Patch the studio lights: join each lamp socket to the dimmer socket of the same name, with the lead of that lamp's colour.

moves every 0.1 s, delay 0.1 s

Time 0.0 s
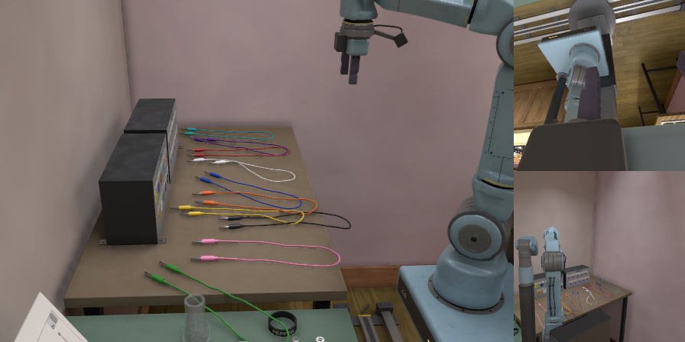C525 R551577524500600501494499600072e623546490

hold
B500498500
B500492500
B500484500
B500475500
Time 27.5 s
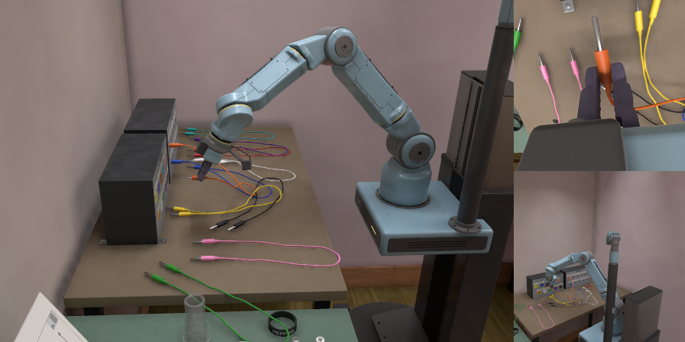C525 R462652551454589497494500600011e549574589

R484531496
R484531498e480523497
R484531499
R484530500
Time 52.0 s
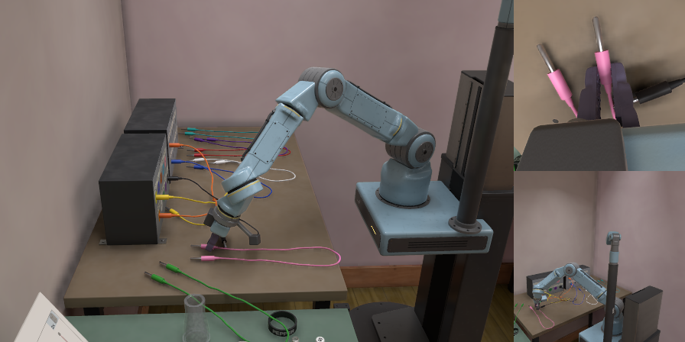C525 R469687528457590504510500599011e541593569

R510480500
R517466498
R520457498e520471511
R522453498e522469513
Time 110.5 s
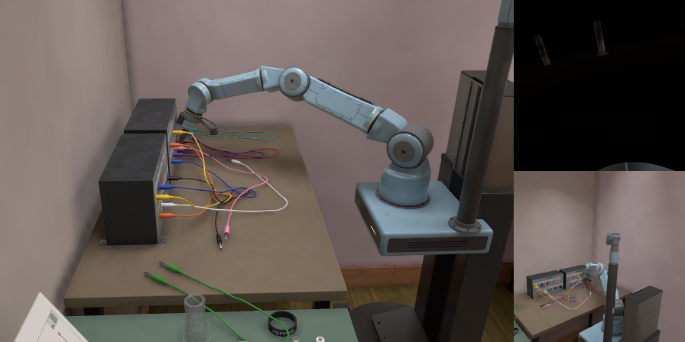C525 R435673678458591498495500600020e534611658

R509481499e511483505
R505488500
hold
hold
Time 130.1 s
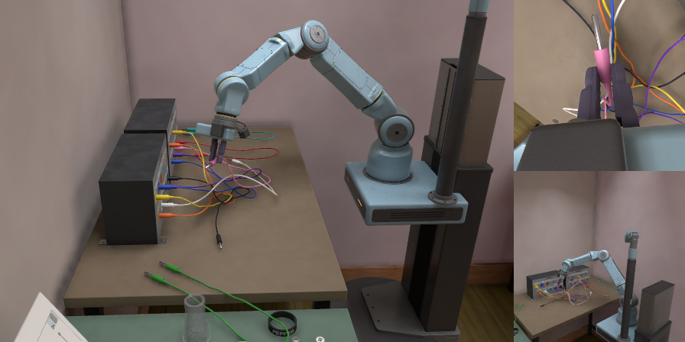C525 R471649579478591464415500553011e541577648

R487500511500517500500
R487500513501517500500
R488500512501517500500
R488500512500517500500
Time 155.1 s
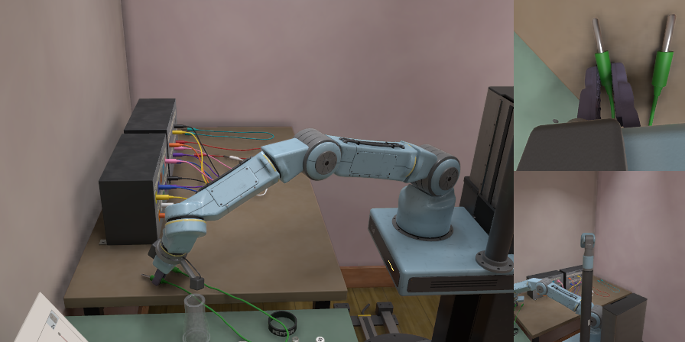C525 R442687494460590518541500591012e533618520

hold
R498492506
R495482510
R495473512
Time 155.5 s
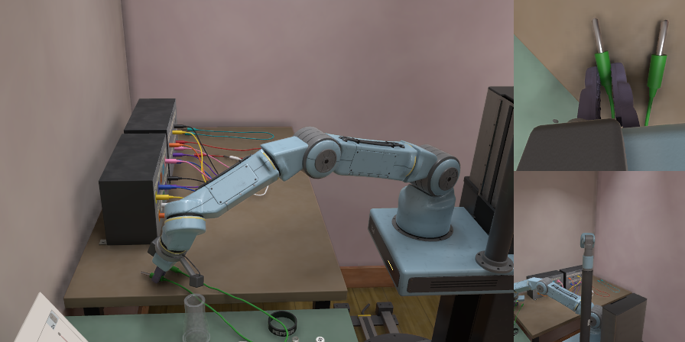C525 R441684497461590518541500591011e532616521

R496470513
R500468513
R503468512
R506468512
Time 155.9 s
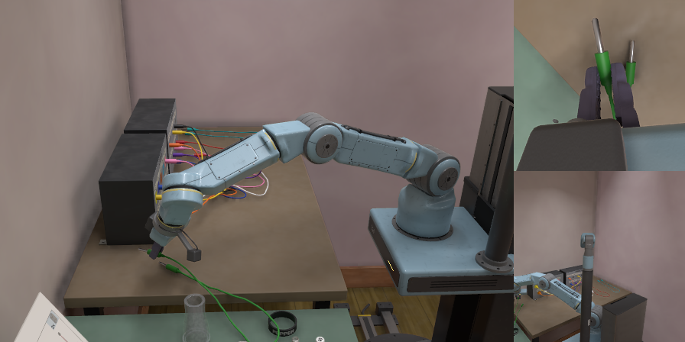C525 R441672501460590518541500591011e533610524

R506467512
R508464510
R511463508
R522469511e519464513
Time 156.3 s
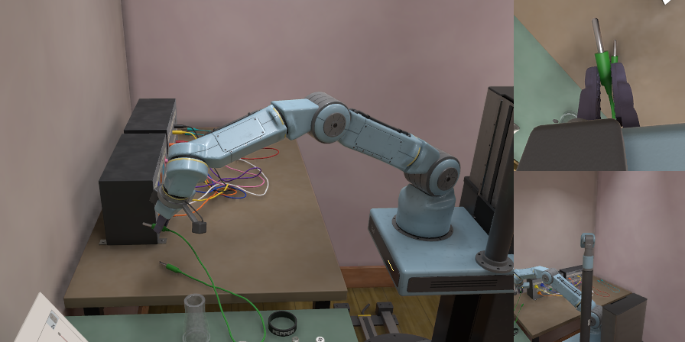C525 R445655506460590518541500591011e539595529

R533479515
R535488525500499499500
R530496535500498499500
R518500545501494499500
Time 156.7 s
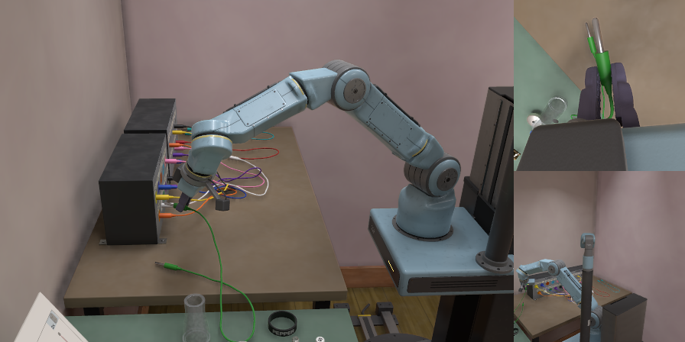C525 R457649514460590517540500592011e548581534

R508500548502489499500
R502500550502488499500
R500500552502488499500
R500500553502488499500
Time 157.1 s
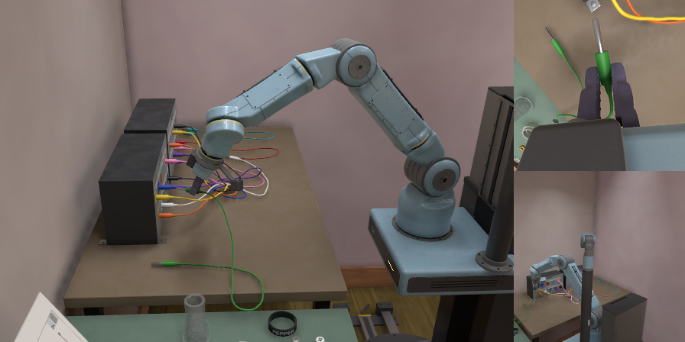C525 R461649535459590514526497597011e554572548

R499500553502488500500
R499500551502489500500
R499500552502489500500
R498504550502488499500
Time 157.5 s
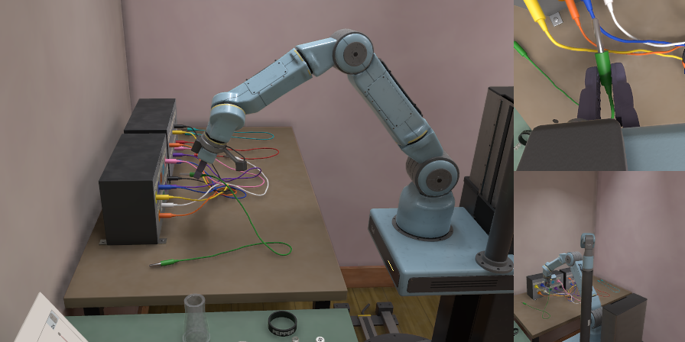C525 R461649558458590509508494599011e555568563

R496508545502488499500
R491518533501492500500
R487526518
R485531506
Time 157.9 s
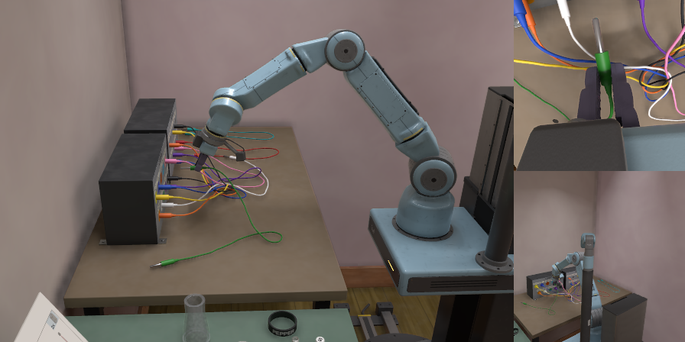C525 R458655575457590505494492600011e554570577

R485532502
R486531501
R486531502e480522503
R488527501e483520504
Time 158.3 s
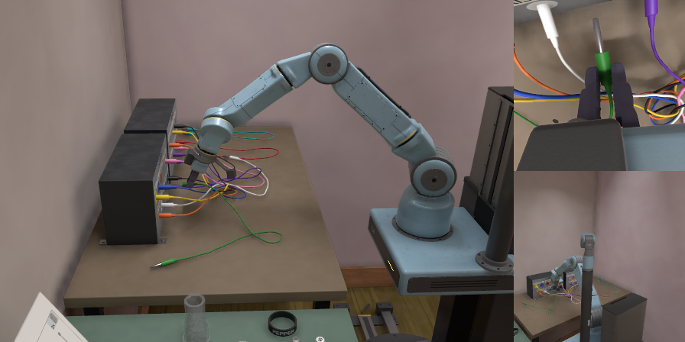C525 R452669577457590505495492600011e545579578

R490521501e487516501
R494512500
hold
hold
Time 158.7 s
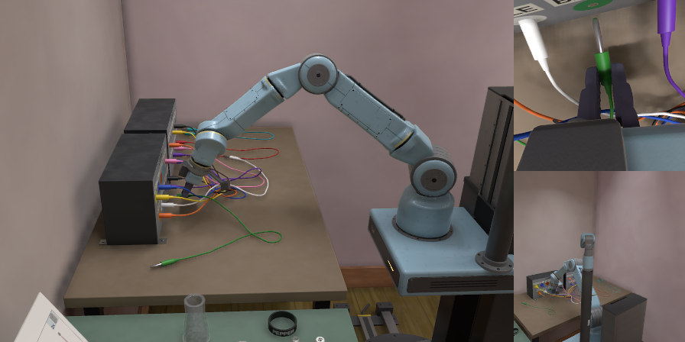C525 R448676577457590505495492600011e539586579

R497500500500501499500
R493500500
R491500500
R491500500500501500500
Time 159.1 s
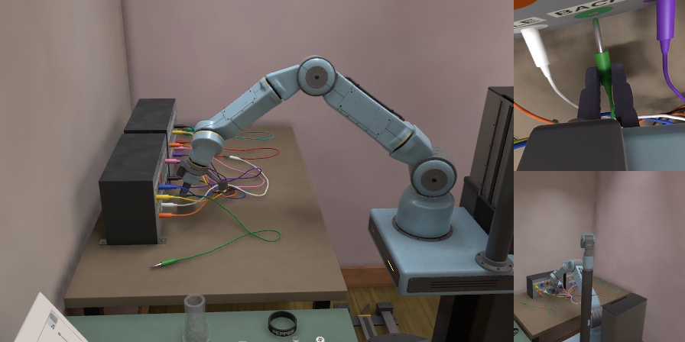C525 R446676577458591506496492600011e538587579

R488500499
R486501499
R484500499
R483500499
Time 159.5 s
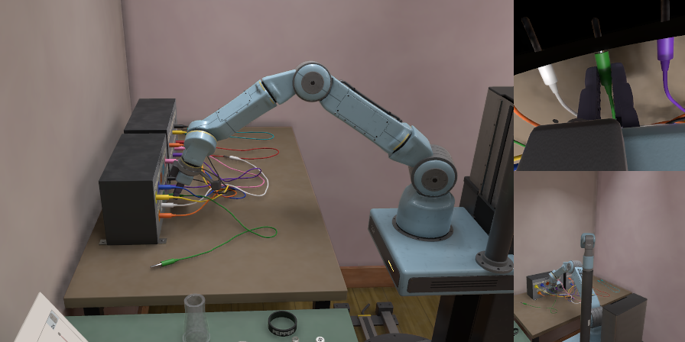C525 R442676577459591506497492600011e535591578

R483500500
R485500500
R488500500
hold
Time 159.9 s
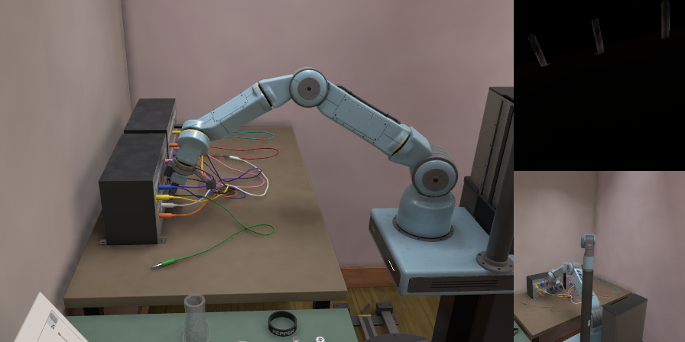C525 R439676577460592506497492600011e533595578

hold
R494500500
R499500500500499503510
R500500500500499503508
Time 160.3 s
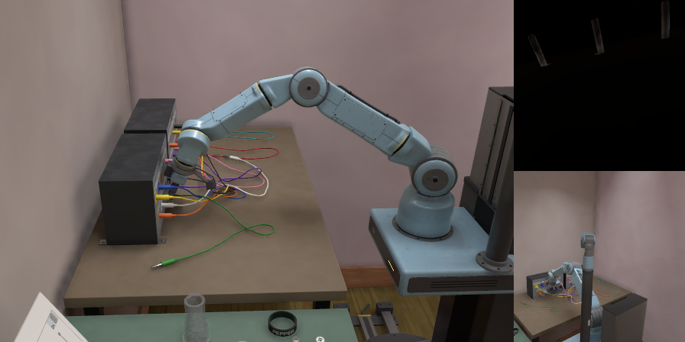C525 R439676577460591506496492600012e533594578

hold
R500500501
hold
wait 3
R504491499
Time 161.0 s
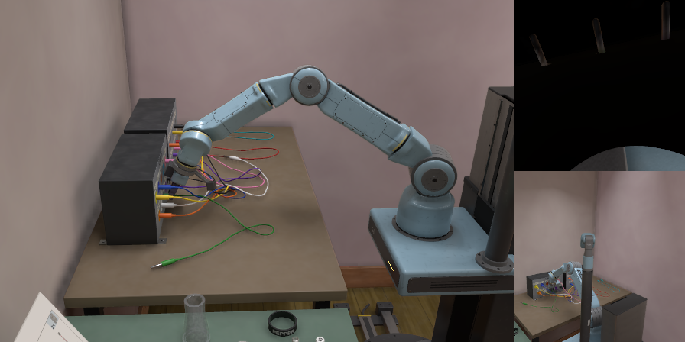C525 R439676576458591506496492600019e534594578

R509480497
R515466496
R519459496
R522454496
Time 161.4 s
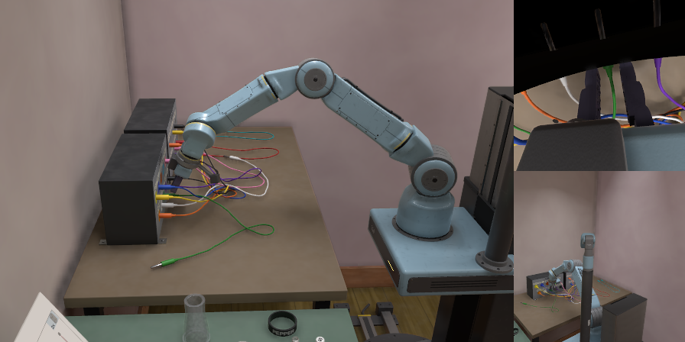C525 R442668576458590506496492600019e538587578

R522456492
R519469476499495499500
R516484459498491499500
R514495450498489499500
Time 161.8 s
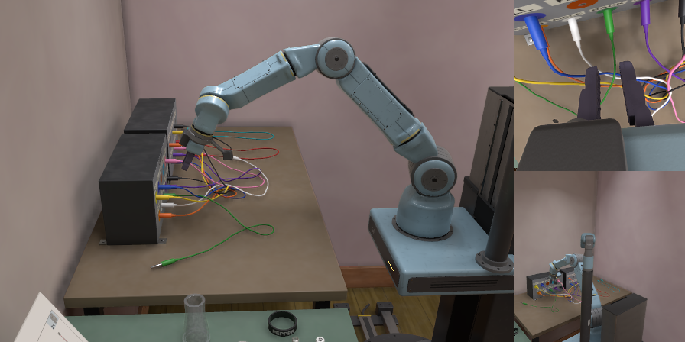C525 R452650570458591504494492600020e549575576

R513499448498488500500
R513500447498488500500
R513501447498488499500
R513500448498488499500e499500491
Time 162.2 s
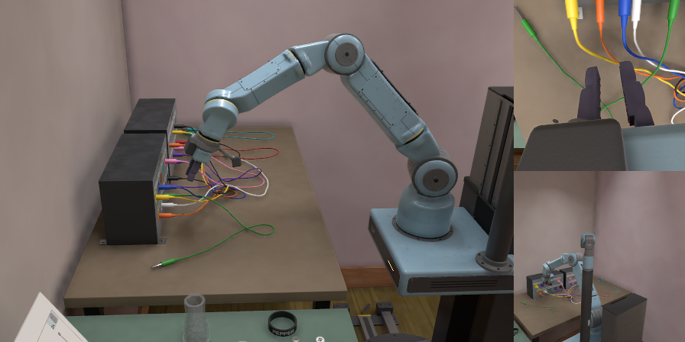C525 R458649545459591493474496597019e552571568

R512501449498488500500
R508507453498489500500
R504515456498490499500
R495527469498494499500
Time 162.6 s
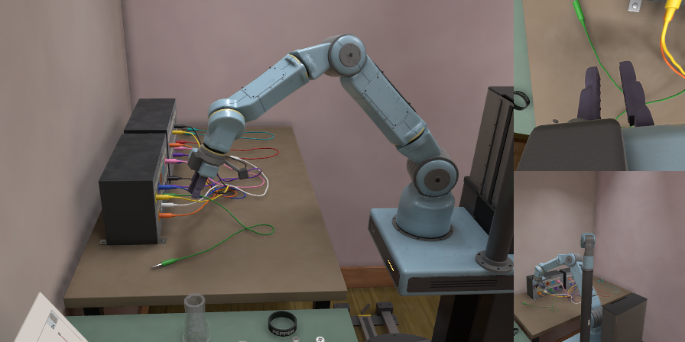C525 R462651523461591484458498591019e549574563

R488535482
R484539489
R485537491
R488530494
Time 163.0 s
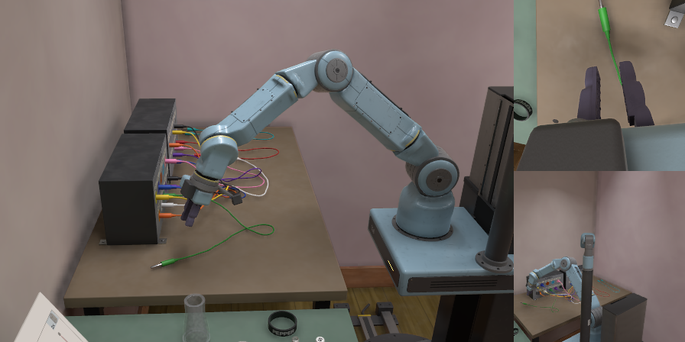C525 R458664516463591481455500589019e542581559

R491521497
R495511498
hold
hold
